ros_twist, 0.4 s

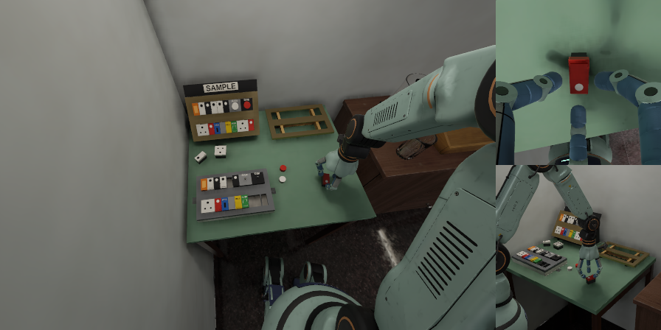R 378 -23 52, -1 0 -100, -55 -84 0, 39, tips 0 -27 146, 24 14 147, -24 14 147. Base. Camera 41 219 666, 49 7 -87, 13 -99 0

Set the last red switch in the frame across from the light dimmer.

twist: {linear: {x: 0.000, y: 0.000, z: -0.035}, angular: {x: 0.00, y: 0.00, z: 0.01}}
gripper: {position: 0.023}
thumb: {thumb_x: 0.000, thumb_y: 0.011, thumb_z: 0.000}
index: {index_x: -0.012, index_y: -0.007, index_z: 0.000}
middle: {middle_x: 0.013, middle_y: -0.007, middle_z: 0.000}
cmd_vel: {linear: {x: 0.000, y: 0.000}, angular: {z: 0.000}}
